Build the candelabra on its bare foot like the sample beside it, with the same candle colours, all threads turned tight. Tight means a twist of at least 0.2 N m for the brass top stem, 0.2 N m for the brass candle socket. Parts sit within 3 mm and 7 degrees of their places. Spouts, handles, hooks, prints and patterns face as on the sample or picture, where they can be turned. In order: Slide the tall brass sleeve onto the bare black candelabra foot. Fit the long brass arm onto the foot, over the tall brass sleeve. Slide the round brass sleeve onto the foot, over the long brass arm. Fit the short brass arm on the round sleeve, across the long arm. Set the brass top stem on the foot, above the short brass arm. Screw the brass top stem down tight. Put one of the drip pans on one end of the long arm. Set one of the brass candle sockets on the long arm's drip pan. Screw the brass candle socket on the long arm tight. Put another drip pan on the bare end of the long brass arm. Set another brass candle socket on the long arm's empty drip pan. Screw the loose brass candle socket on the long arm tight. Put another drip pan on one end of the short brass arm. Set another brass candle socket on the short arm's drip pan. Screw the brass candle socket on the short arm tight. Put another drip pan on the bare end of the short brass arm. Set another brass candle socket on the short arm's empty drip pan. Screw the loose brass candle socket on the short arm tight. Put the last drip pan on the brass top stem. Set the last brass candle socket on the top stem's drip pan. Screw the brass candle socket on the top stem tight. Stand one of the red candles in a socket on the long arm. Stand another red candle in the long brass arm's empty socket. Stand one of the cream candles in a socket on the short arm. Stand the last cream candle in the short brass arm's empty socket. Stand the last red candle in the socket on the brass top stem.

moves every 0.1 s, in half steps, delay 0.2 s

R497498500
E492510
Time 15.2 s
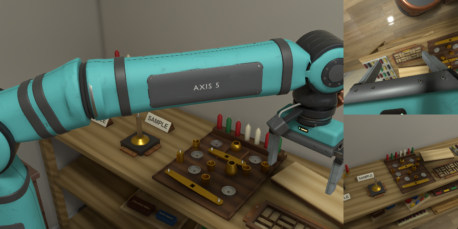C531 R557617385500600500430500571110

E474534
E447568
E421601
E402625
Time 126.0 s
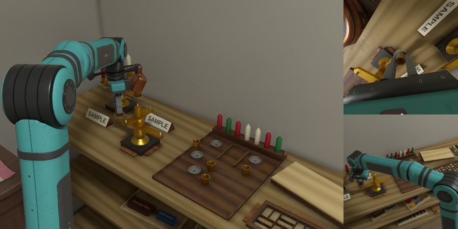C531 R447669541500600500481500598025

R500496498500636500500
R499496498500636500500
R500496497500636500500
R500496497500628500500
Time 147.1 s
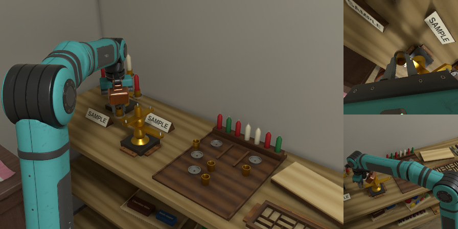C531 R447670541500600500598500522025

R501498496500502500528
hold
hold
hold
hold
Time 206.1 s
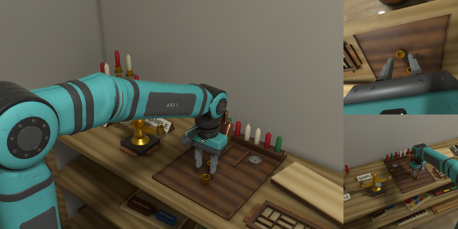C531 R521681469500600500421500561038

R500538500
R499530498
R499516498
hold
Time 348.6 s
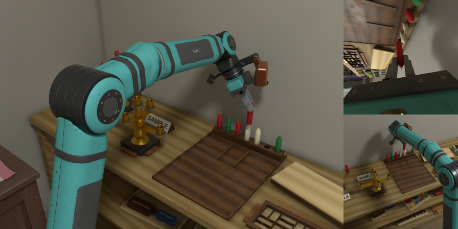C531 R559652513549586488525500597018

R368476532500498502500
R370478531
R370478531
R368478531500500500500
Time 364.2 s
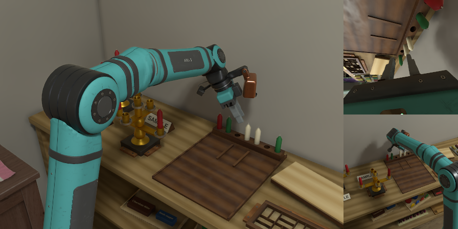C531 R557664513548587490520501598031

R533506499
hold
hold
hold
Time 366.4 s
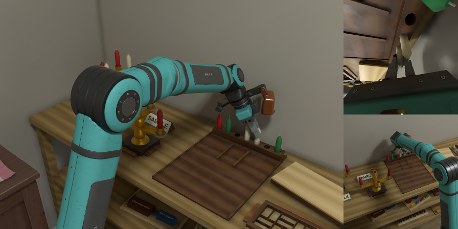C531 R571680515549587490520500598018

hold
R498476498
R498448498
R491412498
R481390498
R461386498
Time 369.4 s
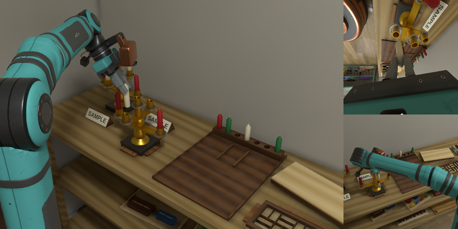C531 R458636513549586489521500598018

hold
hold
hold
R501512496
R501526494
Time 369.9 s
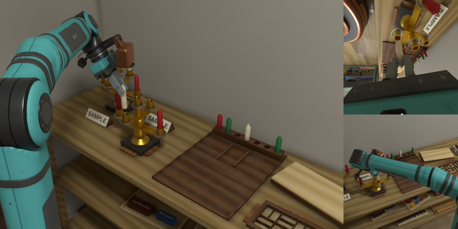C531 R457636513549587489521500598018

R501534494
R499528496
R500522498
R500518498
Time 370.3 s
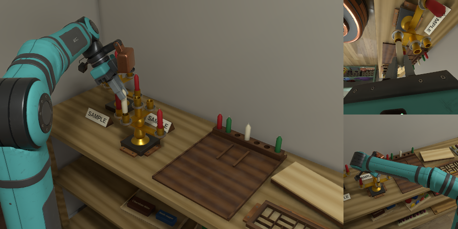C531 R458641513549586489521500598018

R502518498
R500518498
R500522498
R500522498
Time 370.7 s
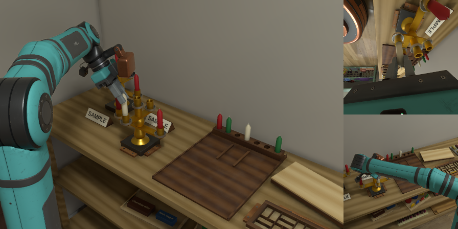C531 R458644513549586489521500598018

R502516498500500502500
hold
R502502498
R500496498
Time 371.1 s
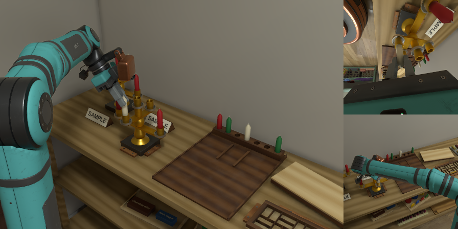C531 R457647513549586489521500598018

R500494498
hold
R499494496
hold
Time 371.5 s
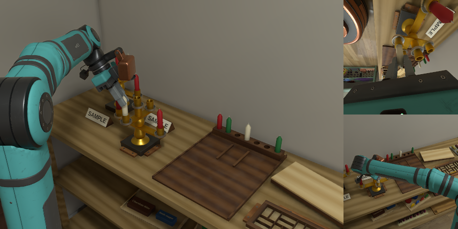C531 R458647513549587489522500598018

hold
R499494496500500500514
hold
R500496498
hold
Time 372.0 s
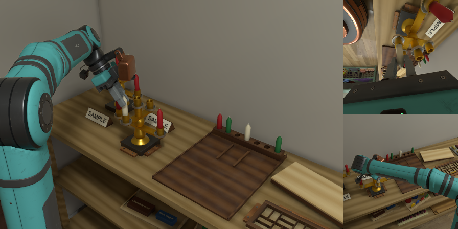C531 R458646513549587489521500598031

hold
hold
R501484496
R502460498
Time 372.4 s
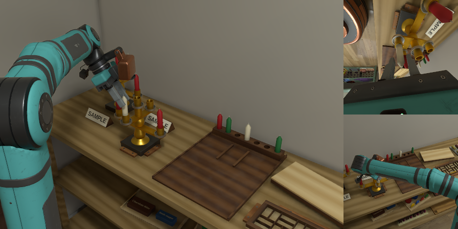C531 R457646513549587489522500598032

R518442498500494500500
R549440501500486500500
R585464505500476500500
R611496506500470500500
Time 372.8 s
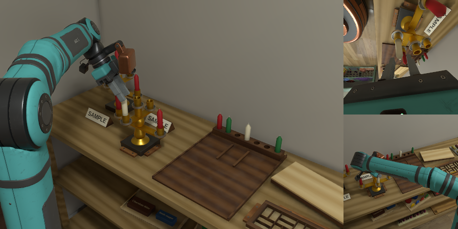C531 R459640513549587490520500598032

R624524508502464500500
R631538507502462498500
R632540508502462498500
R632542508500462498500
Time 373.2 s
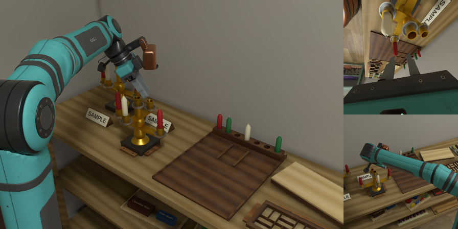C531 R478640515549587499501500600032

R630542510500462500500
R630542509502462498500
R629542506502462498500
R630542506502462499500
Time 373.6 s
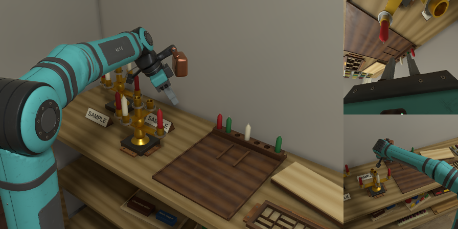C531 R501647517548587510478501598032

R630542507500462500500
R631542509501462498500
R630542508503462499500
R629542508503462499500
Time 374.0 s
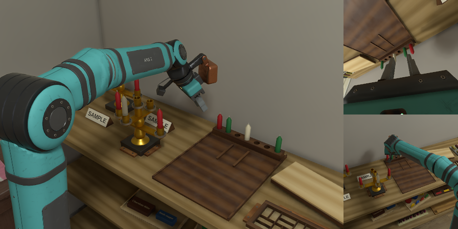C531 R527656519544587522454501589032

R629542507503462499500
R628542507501462498500
R615538505501466498500
R591528505501474498500
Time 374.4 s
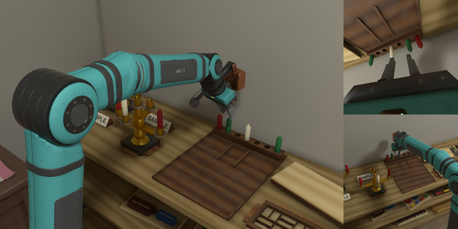C531 R547663520538587531437500577032

R559518502501482499500
R528506501
R510500499
hold
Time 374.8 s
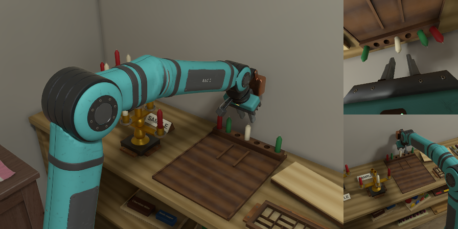C531 R563668521533587537425500567032

hold
hold
R497512500
R498530501
R500546500
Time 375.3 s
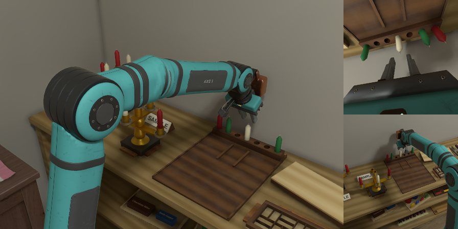C531 R563668521533587538425500566032

R500552500
R499546499
R499534499
R499518499
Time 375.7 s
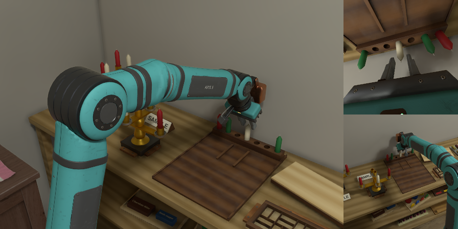C531 R563677522533587538425500566032

hold
hold
hold
R499496499500500500469
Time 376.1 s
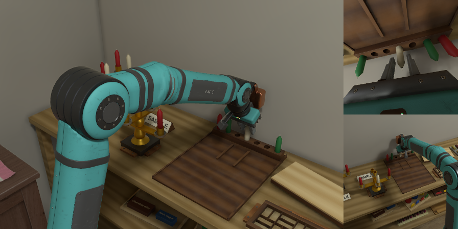C531 R563680522533587538425500566032

hold
hold
hold
hold
hold
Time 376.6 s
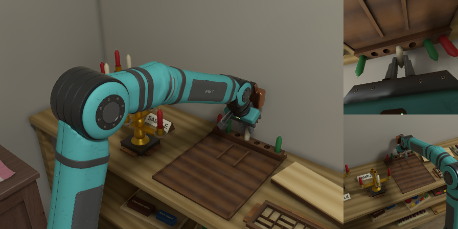C531 R563680522533587538425500566017

R500472497
R499444499
R492406499
R480390502
R446400508
R408422514500498500500
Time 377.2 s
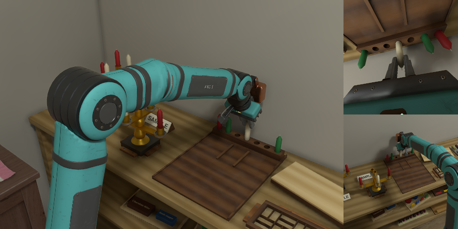C531 R563673522533587538425500566017

R380444521
R371454523
R370460521498498501500
R370460521
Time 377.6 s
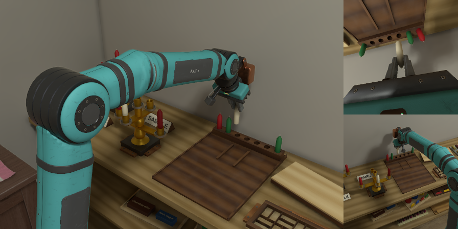C531 R550658524533586538425500566017

R370458521501496502500
R369458520
R371458521501496502500
R371458520
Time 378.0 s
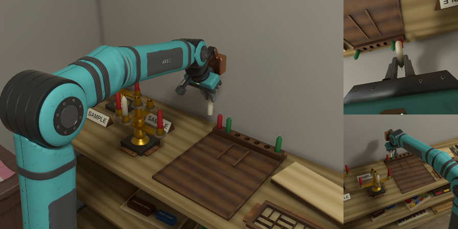C531 R527651528533587538424501565017

R372458521
R370458519500498500500
R372458521
R376462519
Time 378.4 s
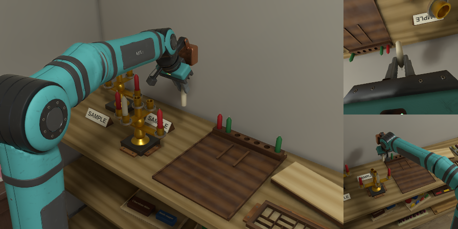C531 R504644532532587538423500564017

R396466515501498502500
R422474512
R455486505
R481496502500498500500
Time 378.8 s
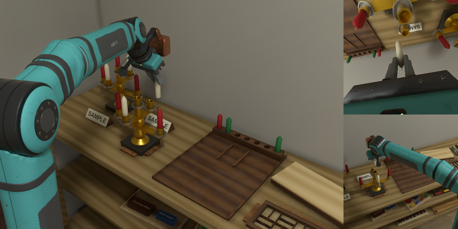C531 R482637536532586539423501563017

R496502498
hold
hold
R500496497
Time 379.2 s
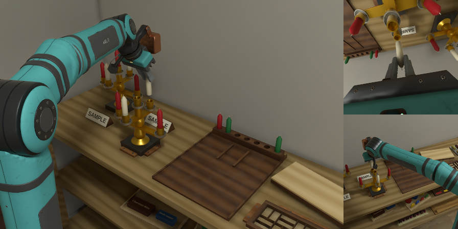C531 R476636537531587539422500562017

hold
R500498497
R500512497
R502526496
R502532496
R502528496
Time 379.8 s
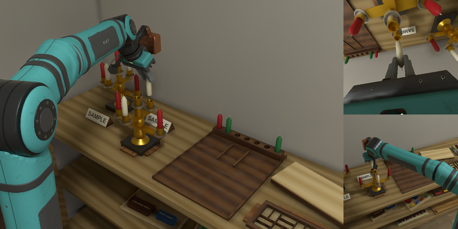C531 R476637537531587539422500562017

R500522497
R500518497
R500518497
R500518497
